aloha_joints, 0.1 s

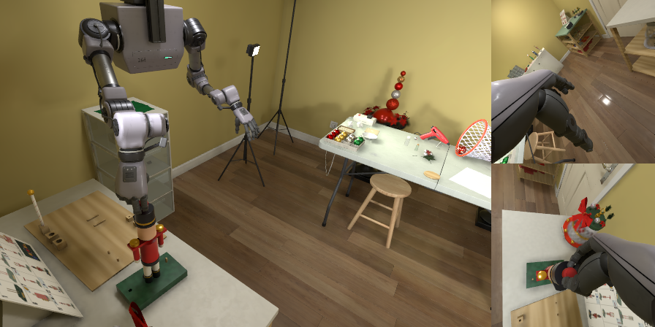R joints 48 9 62 -2 -94 26, 640 -367 355, -29 18 -94, 80 -50 -34, 19, tips 18 28 124, 22 63 125, 5 63 125, -12 43 56, -28 40 51. L joints -38 22 132 0 -52 15, 306 344 240, 10 12 -99, -99 6 -9, 96, tips 15 12 123, 26 -105 124, 5 -106 125, -16 -106 122, -40 -102 103. Torso joints 774. Base. Camera 1290 -635 898, -60 61 -51, 68 73 7
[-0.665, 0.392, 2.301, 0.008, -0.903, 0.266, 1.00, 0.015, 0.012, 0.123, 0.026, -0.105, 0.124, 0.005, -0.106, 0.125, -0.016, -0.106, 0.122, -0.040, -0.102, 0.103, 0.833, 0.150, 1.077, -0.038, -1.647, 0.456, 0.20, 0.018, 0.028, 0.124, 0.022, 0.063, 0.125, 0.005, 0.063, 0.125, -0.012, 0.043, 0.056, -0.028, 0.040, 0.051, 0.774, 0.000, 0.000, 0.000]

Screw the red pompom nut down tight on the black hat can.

[-0.665, 0.392, 2.301, 0.008, -0.903, 0.267, 1.00, 0.015, 0.012, 0.123, 0.026, -0.105, 0.124, 0.005, -0.106, 0.125, -0.016, -0.106, 0.122, -0.040, -0.102, 0.103, 0.834, 0.150, 1.077, -0.034, -1.648, 0.456, 0.22, 0.018, 0.027, 0.124, 0.022, 0.064, 0.125, 0.005, 0.064, 0.125, -0.012, 0.043, 0.056, -0.028, 0.041, 0.051, 0.774, 0.000, 0.000, 0.000]
